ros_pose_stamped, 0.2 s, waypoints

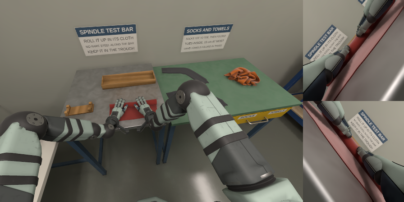R 622 -46 828, 49 11 -87, 84 20 50, 25, tips 46 87 62, 23 121 80, 4 129 86, -15 122 82. L 627 76 828, 49 -13 -86, -83 21 -51, 24, tips 46 -88 61, 23 -120 81, 4 -129 86, -15 -122 82. Base. Camera 131 -14 1462, 66 -12 -74, -18 -98 0
right_pose: {position: {x: 0.6223, y: -0.0460, z: 0.8282}, orientation: {x: 0.600, y: 0.757, z: 0.203, w: 0.162}}
right_gripper: {position: 0.0251}
right_thumb: {thumb_x: 0.0464, thumb_y: 0.0873, thumb_z: 0.0623}
right_index: {index_x: 0.0227, index_y: 0.1215, index_z: 0.0799}
right_middle: {middle_x: 0.0036, middle_y: 0.1286, middle_z: 0.0860}
right_ring: {ring_x: -0.0149, ring_y: 0.1217, ring_z: 0.0817}
left_pose: {position: {x: 0.6272, y: 0.0764, z: 0.8281}, orientation: {x: -0.591, y: 0.762, z: -0.210, w: 0.160}}
left_gripper: {position: 0.0242}
left_thumb: {thumb_x: 0.0464, thumb_y: -0.0878, thumb_z: 0.0614}
left_index: {index_x: 0.0226, index_y: -0.1203, index_z: 0.0808}
left_middle: {middle_x: 0.0037, middle_y: -0.1289, middle_z: 0.0857}
left_ring: {ring_x: -0.0151, ring_y: -0.1220, ring_z: 0.0817}
base: {forward: 0.0000, left: 0.0000, turn_left: 0.000}

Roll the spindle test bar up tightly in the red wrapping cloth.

right_pose: {position: {x: 0.5981, y: -0.0451, z: 0.8242}, orientation: {x: 0.600, y: 0.758, z: 0.197, w: 0.160}}
right_gripper: {position: 0.0258}
right_thumb: {thumb_x: 0.0474, thumb_y: 0.0863, thumb_z: 0.0643}
right_index: {index_x: 0.0229, index_y: 0.1204, index_z: 0.0809}
right_middle: {middle_x: 0.0037, middle_y: 0.1287, middle_z: 0.0861}
right_ring: {ring_x: -0.0150, ring_y: 0.1212, ring_z: 0.0822}
left_pose: {position: {x: 0.6031, y: 0.0774, z: 0.8241}, orientation: {x: -0.591, y: 0.764, z: -0.205, w: 0.160}}
left_gripper: {position: 0.0264}
left_thumb: {thumb_x: 0.0480, thumb_y: -0.0856, thumb_z: 0.0643}
left_index: {index_x: 0.0228, index_y: -0.1206, index_z: 0.0807}
left_middle: {middle_x: 0.0032, middle_y: -0.1288, middle_z: 0.0859}
left_ring: {ring_x: -0.0152, ring_y: -0.1219, ring_z: 0.0818}
base: {forward: 0.0001, left: 0.0000, turn_left: 0.000}
